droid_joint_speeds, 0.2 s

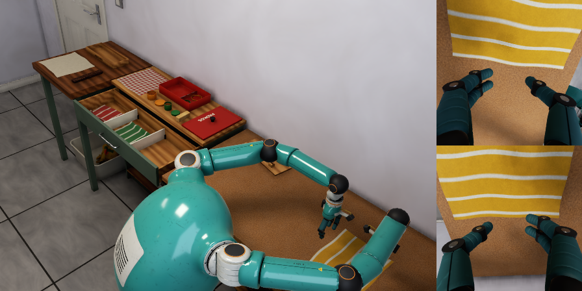R joints 113 65 -71 68 97 -96 5, 627 -286 917, -1 4 -100, 91 41 1, 56, tips 0 -37 145, 12 36 147, -12 35 147. L joints 128 22 -78 63 100 -90 95, 545 -106 915, 2 -5 -100, -89 -45 0, 55, tips 0 36 145, 12 -35 147, -12 -36 147. Torso joints 368. Base. Camera -252 -879 2082, 30 73 -61, 94 -35 5

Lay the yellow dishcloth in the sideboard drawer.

[-0.32, 0.06, -0.02, 0.30, -0.17, 0.32, 0.26, 0.56, 0.000, 0.000, 0.000, 0.000, 0.000, 0.000, 0.000, 0.000, 0.000, -0.21, -0.31, -0.10, -0.33, -0.20, 0.14, -0.24, 0.56, 0.000, 0.000, 0.000, 0.000, 0.000, 0.000, 0.000, 0.000, 0.000, 0.000, 0.000, 0.000, 0.00]
